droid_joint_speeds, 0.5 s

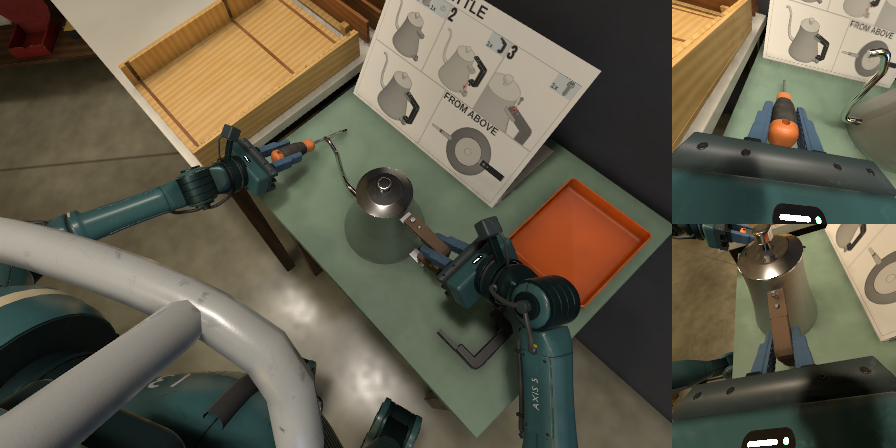R joints 9 23 -16 115 -121 73 -38, 437 -80 122, 32 72 -61, 92 -40 0, 22. L joints 19 58 -47 100 -165 13 42, 538 262 75, 82 -38 -43, -42 -91 0, 31. Torso joints 405. Base. Camera 181 -96 782, 32 26 -91, 42 -90 -11

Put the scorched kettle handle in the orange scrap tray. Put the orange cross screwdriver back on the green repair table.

[0.00, 0.00, 0.00, 0.00, 0.00, 0.00, 0.00, 1.00, -0.24, -0.20, 0.19, -0.22, 0.14, -0.19, -0.40, 1.00, -0.001, 0.000, 0.000, 0.000]
